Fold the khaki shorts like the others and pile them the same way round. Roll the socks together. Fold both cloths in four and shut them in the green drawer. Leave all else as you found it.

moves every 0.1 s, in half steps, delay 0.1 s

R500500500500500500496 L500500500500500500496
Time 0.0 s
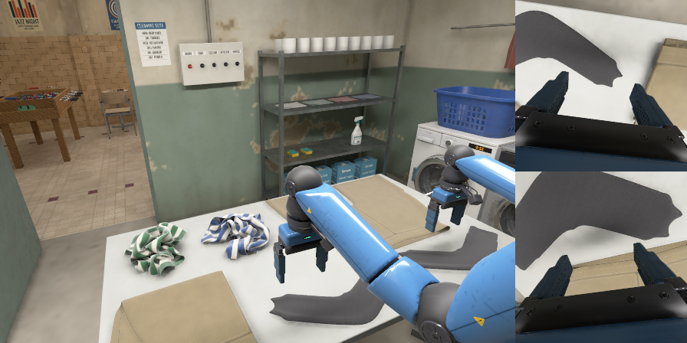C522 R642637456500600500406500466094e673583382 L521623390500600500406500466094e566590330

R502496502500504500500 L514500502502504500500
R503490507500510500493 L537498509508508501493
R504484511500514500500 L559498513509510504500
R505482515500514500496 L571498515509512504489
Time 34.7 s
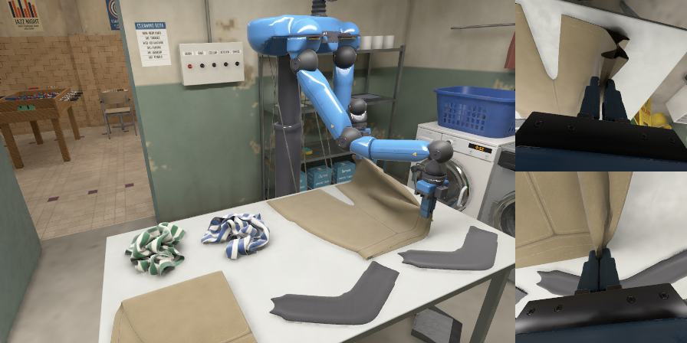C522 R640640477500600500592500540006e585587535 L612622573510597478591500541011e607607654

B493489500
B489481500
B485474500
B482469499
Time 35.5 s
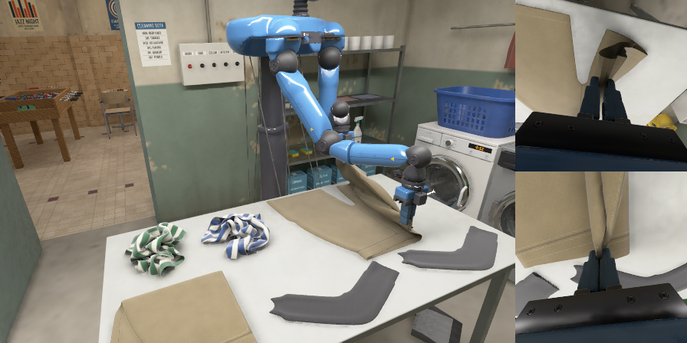C522 R616640467500600500592500540006e563587525 L588623563510597478591500541011e586607645

B479464500
B481467499
B485472499
B488479500
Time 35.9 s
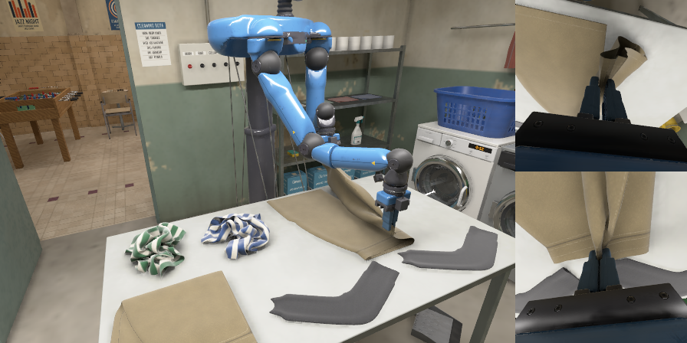C522 R599640459500600500592500540006e546587518 L571622555510597478592500540011e569607637

B492486500
B496493500
hold
hold
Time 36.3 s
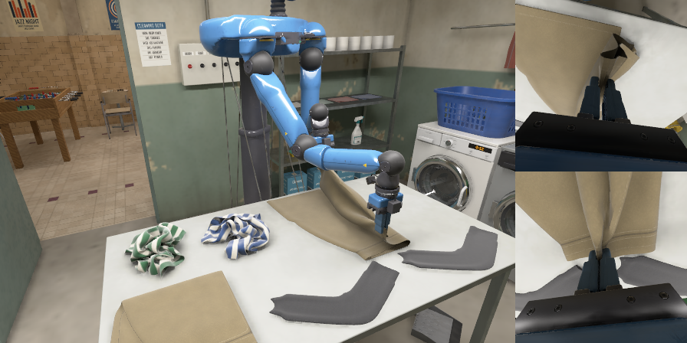C522 R594640456500600500592500540006e539587514 L566622552510597478591500540011e562607634

hold
hold
hold
hold
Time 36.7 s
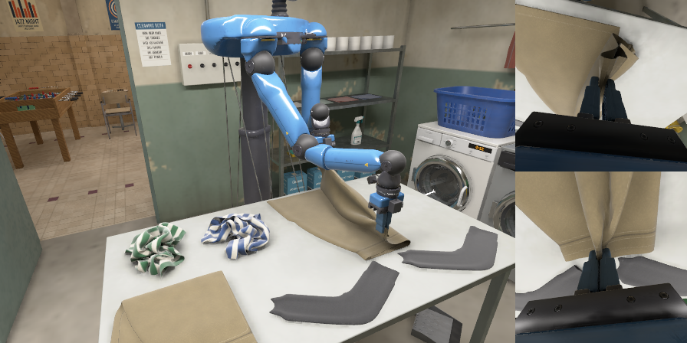C522 R595640457500600500592500540006e539587515 L566623553510597478591500540011e562607634

hold
hold
hold
hold
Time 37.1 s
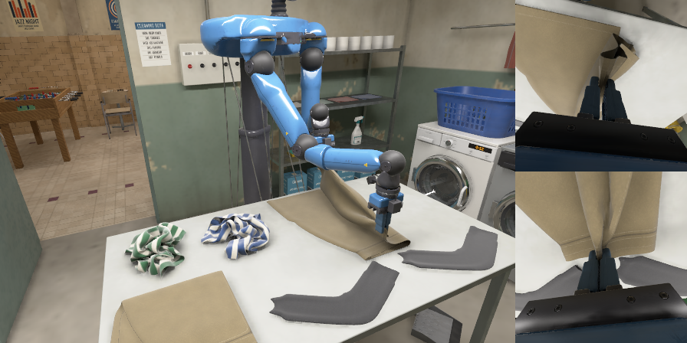C522 R594640457500600500592500540006e539587514 L566623553510597478591500540011e562607634

R498502500498498487500
R498504500496496477500
R496506499495494473500
R496506497495494473500
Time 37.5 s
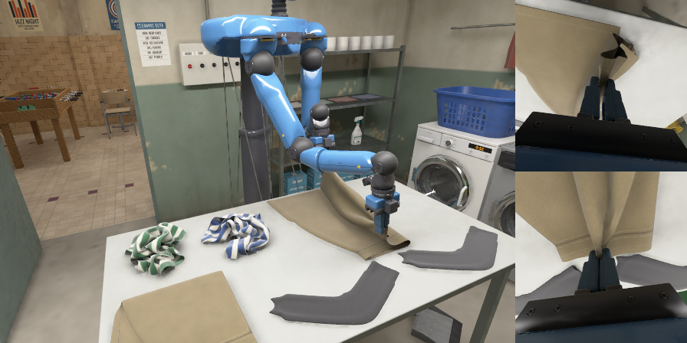C522 R594641457511599498590491542006e535590517 L566623553510597478591500540011e562607634

R496508497497496473500
R496508499497496473500
R494508499497494473500
R494508497495494473500
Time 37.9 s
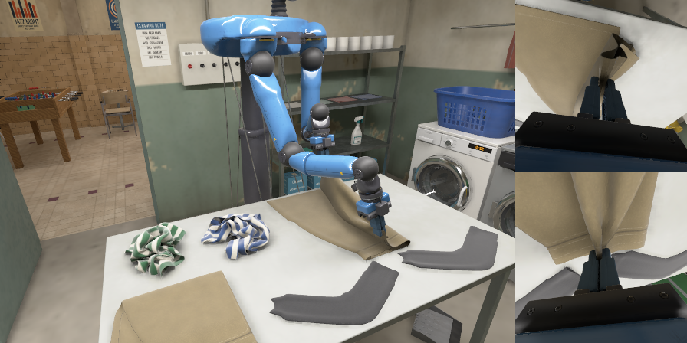C522 R593643456532595496585474546006e527596521 L566623553510597478591500540011e562607634

R494508499495496473500
R494506499497496473500
R494504499495494473500
R496504499495494473500
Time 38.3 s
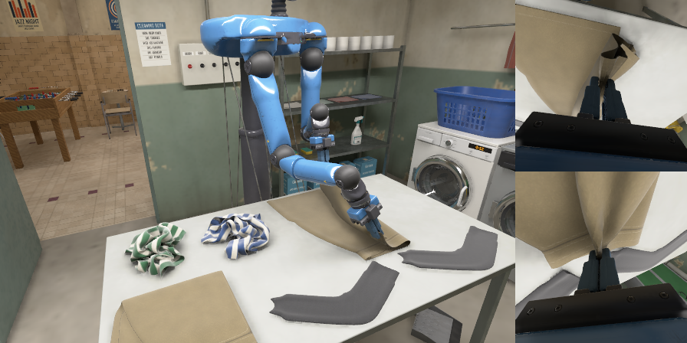C522 R592644456551586494576458550006e520600525 L566623553510597478591500540011e562607634

R498504500497496473500
R500500498496496475500
R500498500497498485500
R498500500
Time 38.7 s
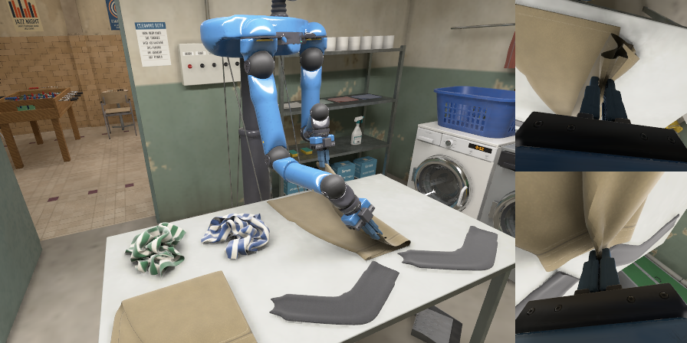C522 R592645455566575494565447554006e514602529 L566623553510597478591500540011e562607634

hold
hold
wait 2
R502500502 L502500500
R504500503500498498500 B499499500
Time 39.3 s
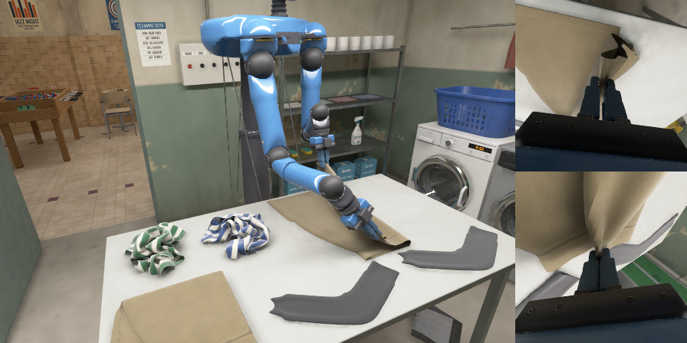C522 R592645456567574493565447554006e514602529 L566623553510597478591500540011e562607634

R506500503 L504500503 B499498500
R506498501 L506500503 B498497500
R508498501 L508498503 B498497500
R508500503 L509498504 B497496500
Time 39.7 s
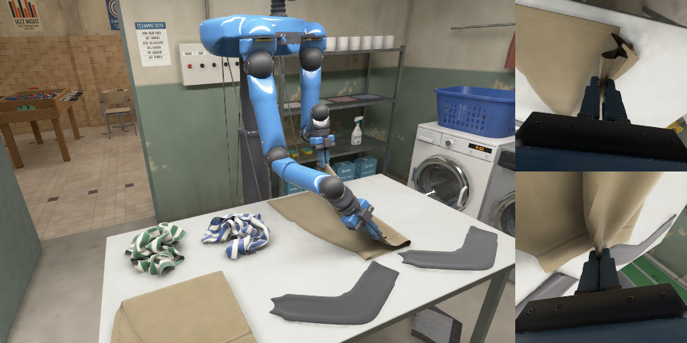C522 R592645456567574494564446555006e513602529 L566623553510597478592500540011e561607634

R509500506 L511498506 B497495500
R511498506 L511498506 B496494500
R513498504 L513500506 B496494500
R515500505 L515500507 B495493500
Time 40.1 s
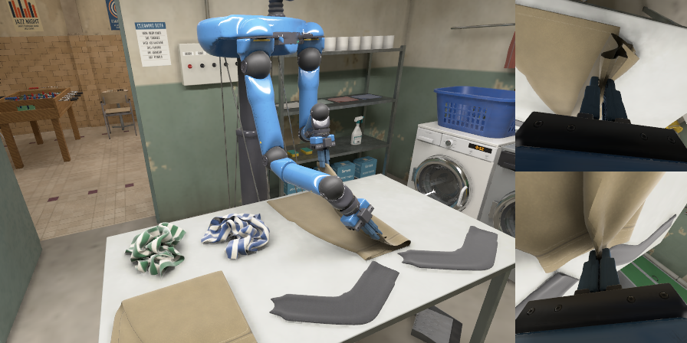C522 R592645456567574494564446555006e512602528 L566623553510597478592500540011e559607634

R517500507 L515498507 B495492500
R517498507 L517498507 B495492500
R519498507 L519498507 B494492500
R521500508 L521500508 B493491500
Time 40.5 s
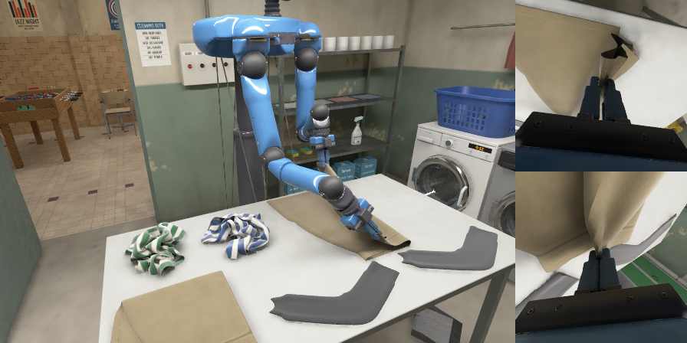C522 R592645456567574494564446555006e509602527 L566623553510597478591500540011e556608634

R521498508 L521500510 B493490500
R523498508 L523498510 B493489500
R525498509 L525498509 B493489500
R525500509 L525500509 B493489500
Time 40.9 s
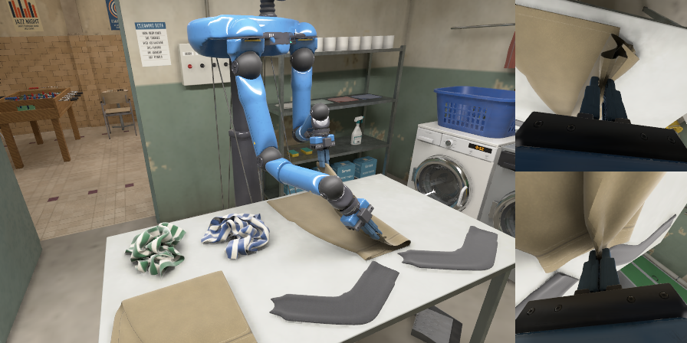C522 R592645456567574494564446555006e506601525 L566622553510597478592500540011e551608633

R527500511 L525500510 B492488500
R527500511 L526498513 B492488500
R527498511 L527498511 B492488500
R528498511 L528500511 B491487500
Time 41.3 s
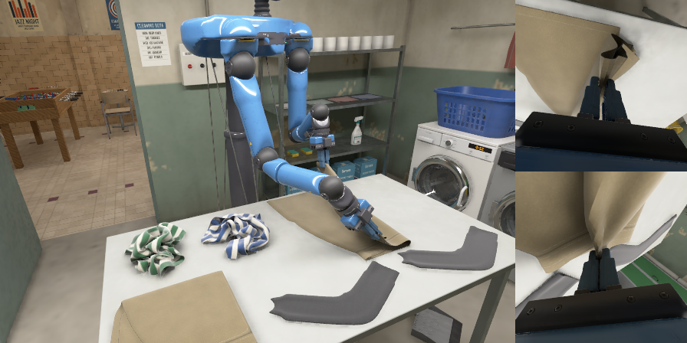C522 R592645456567574494564446555006e503601522 L566622553510597478592500540011e545608632

R528498511 L530500512 B491486500
R528498511 L528498511 B491487500
R529500509 L528498511 B491487500
R530500512 L530500513 B491486500
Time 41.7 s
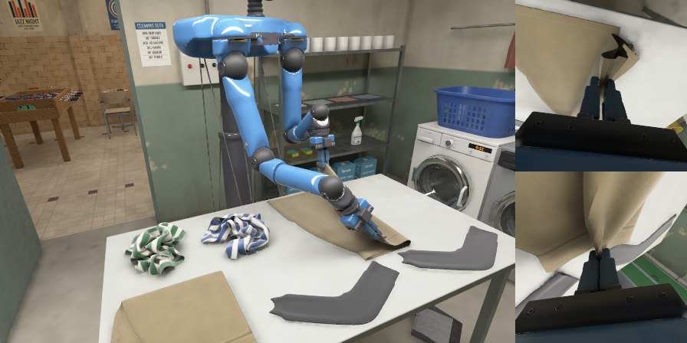C522 R592645456567574494564446555006e499600519 L566623553510597478592500540011e539608630

R530498512 L532500514 B491486500
R530498512 L530498512 B490486500
R530500512 L530498512 B490486500
R530498512 L530498513 B491486500
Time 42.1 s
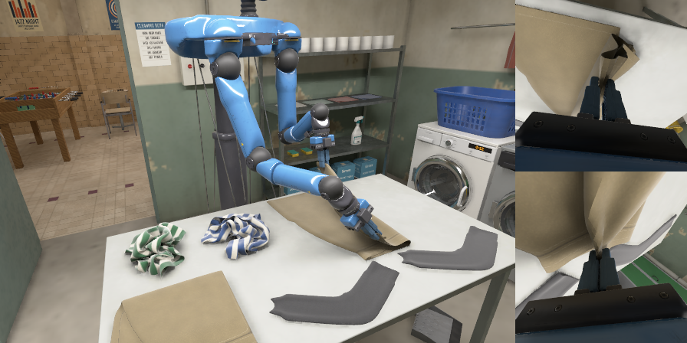C522 R592645456567574494564446555006e496598516 L566623553510597478592500540011e533608628

R530498513 L530500512 B491486500
R530500512 L532500512 B491486500
R530500512 L530498512 B491486500
R530498512 L528498511 B491486500
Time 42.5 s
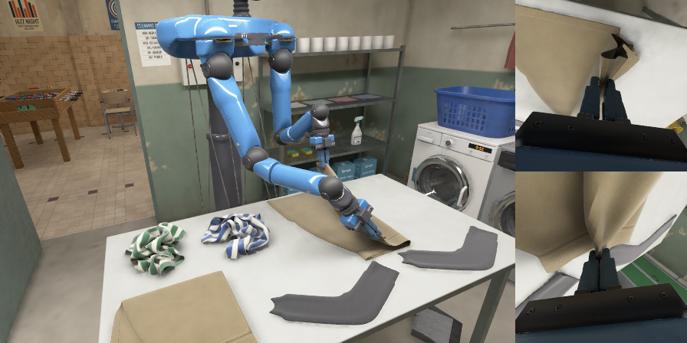C522 R591645456567574494564446555006e493597513 L566623553510597478592500540011e526608625

R528500511 L528500511 B491487500
R528498511 L528500513 B491487500
R528498511 L530498513 B491487500
R528498511 L528498511 B491487500
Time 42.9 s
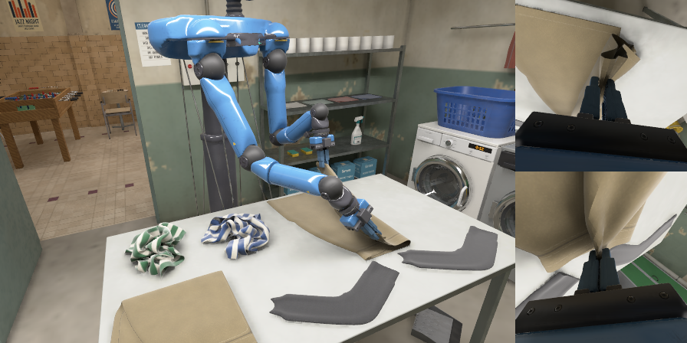C522 R591645456567574494564446555006e490594510 L566623553510597478592500540011e521608621

R527498511 L527500511 B492488500
R527500511 L527500511 B492488500
R527500509 L527498511 B492488500
R525498509 L525498510 B492489500
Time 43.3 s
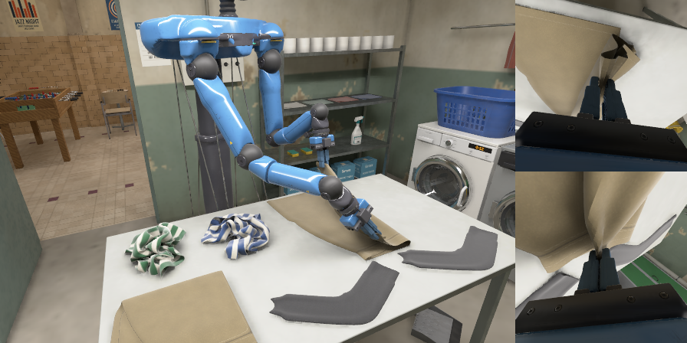C522 R591645456567574494564446555006e488592507 L566623553510597478592500540011e516607618

R521498510 L523500510 B493490500
R521498510 L521500510 B493490500
R521500508500502500500 L521498508 B494490500
R521500508 L519498507 B494491500
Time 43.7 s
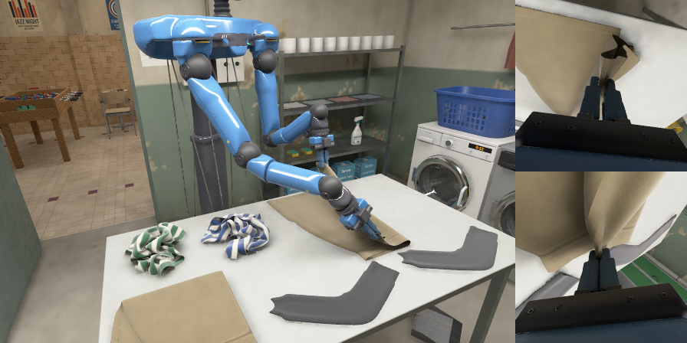C522 R591645456567574494564446555006e486590504 L566623553510597478592500540011e512607615

R519498507 L519500507 B495492500
R517498505 L517500507 B495492500
R515498505 L515498507 B495493500
R513500506 L513498506 B495494500
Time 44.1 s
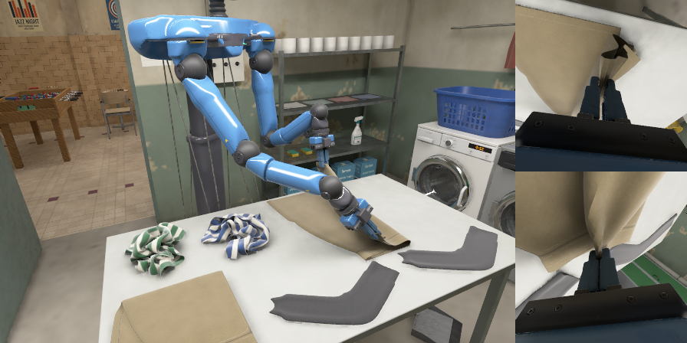C522 R591645456567574494564446554006e486587502 L566623553510597478592500540011e510607612

R511500506 L513498506 B496494500
R511498504 L511500506 B497494500
R510498502 L509500504 B497496500
R508500501 L508498501 B497497500
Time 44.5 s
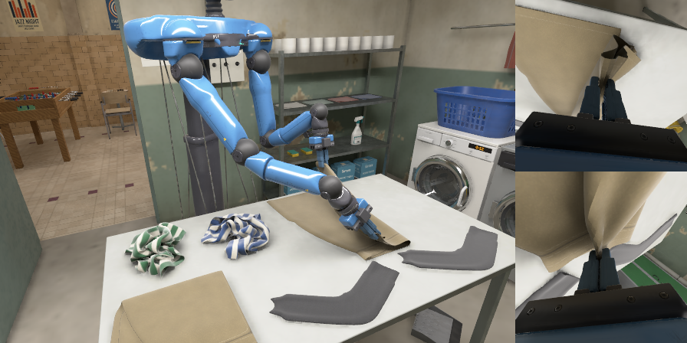C522 R591645456567574494564446554006e485586501 L565623553510597478592500540011e508607611

R508500503 L508498503 B498497500
R506498503 B499497500
L504500503
R500500500 L502500500
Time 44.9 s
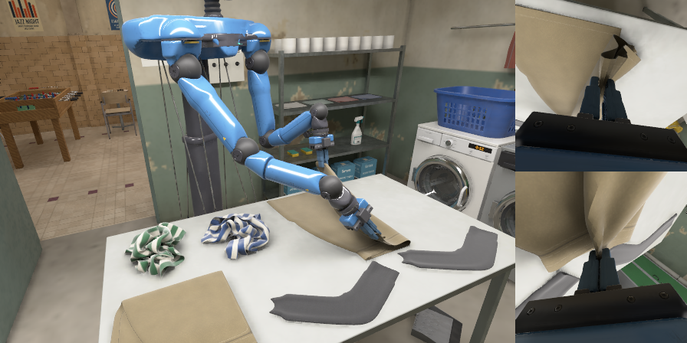C522 R591645456567574494564446554006e485584500 L565622553510597478592500540011e507607610

hold
hold
hold
hold
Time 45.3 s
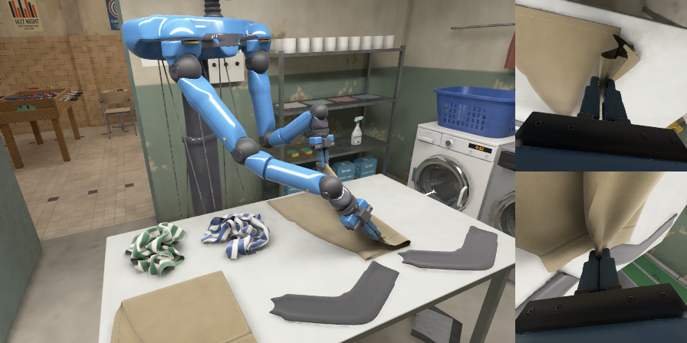C522 R591645456567574494564446554006e485584500 L566623553510597478591500540011e507607610

hold
hold
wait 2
R498500500 L485504495503500496500
R498502498500498498500 L470508488505498493500
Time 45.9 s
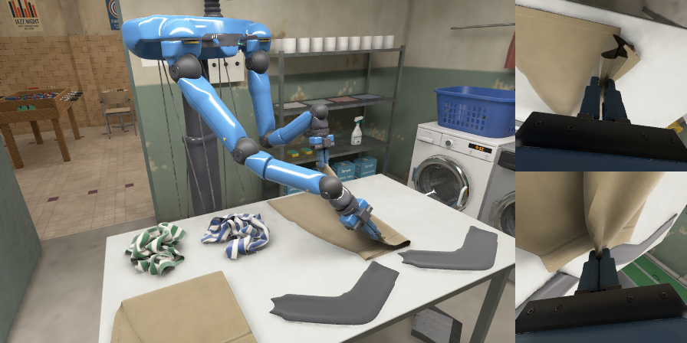C522 R591645456567574494564446554006e485584500 L566623553510597478591500540011e507607610

R496504497503498496500 L458510482505498493500
R497504495 L451512479503498492500
R497504495 L447514476503498492500
R497504495502498498500 L445514476505498493500
